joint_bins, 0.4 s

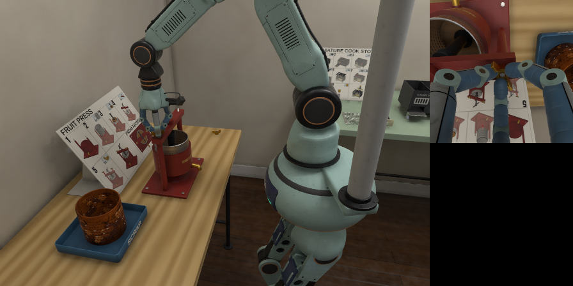R joints 10 19 107 1 49 -52, 458 -82 1051, 1 0 -100, 75 66 0, 10, tips 0 -14 144, 13 6 144, -10 5 142. Torso joints 322. Base. Camera 291 763 1506, -2 -86 -51, -100 3 -2

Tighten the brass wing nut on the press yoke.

128 128 128 130 128 255 0 128 121 132 138 134 135 116 135 136 128 128 128 128
